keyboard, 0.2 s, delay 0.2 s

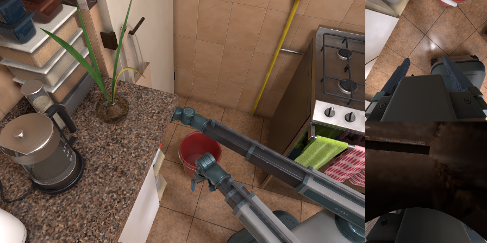R -186 914 770, -96 -5 29, 29 1 96, 25. L 113 1164 465, 0 100 0, 89 0 46, 80. Camera 1717, 2 81 59, 100 -2 0

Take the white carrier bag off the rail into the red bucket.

R> x25
